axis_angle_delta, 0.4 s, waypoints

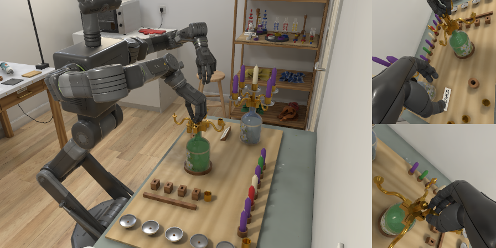R 450 -38 1018, 0 -1 -100, 100 6 0, 5, tips 16 37 124, 22 59 125, 3 55 125, -13 54 122, -28 53 109. L 380 258 1056, 0 0 -100, -64 76 0, 47, tips 14 -16 124, 24 -78 125, 6 -77 125, -10 -40 66, -21 -39 60. Base. Camera 805 -1046 1571, -32 82 -48, 93 36 -2

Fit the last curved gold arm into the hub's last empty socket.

right position: -0.1 -0.1 -0.7; rotation: -0.15 0.02 0.99 0.2; gripper: 0.0; thumb: -0.1 2.3 -0.9; index: -0.2 -1.3 -0.5; middle: 0.1 -0.5 -0.2; ring: 0.1 -0.3 -0.1; little: 0.0 0.0 0.0
left position: 0.0 0.0 0.0; rotation: 0.08 -0.41 0.91 0.6; gripper: 4.6; thumb: 0.0 0.0 0.0; index: 0.0 0.0 0.0; middle: 0.0 0.0 0.0; ring: 0.0 -0.1 -0.1; little: 0.0 0.0 0.0
base: 0.0 0.1 0.0
